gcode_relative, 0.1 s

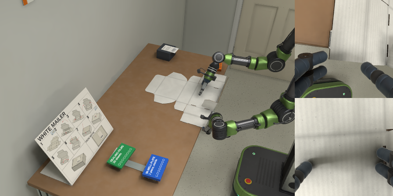R 591 -58 801, 27 -3 -96, 1 -100 4, 89, tips 0 -54 145, 12 53 147, -12 52 146. L 473 275 816, 40 -49 -78, -1 -85 53, 47, tips 0 33 145, 12 -31 147, -12 -31 147. Base. Camera 285 1591 2063, 30 -71 -63, -92 -39 0

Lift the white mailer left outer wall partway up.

T1 G91 G1 X0.0 Y0.0 Z0.0 A0.0 B0.0 C0.0 S91.1
T2 G91 G1 X0.5 Y-6.8 Z-5.8 A0.0 B0.0 C0.0 S45.7
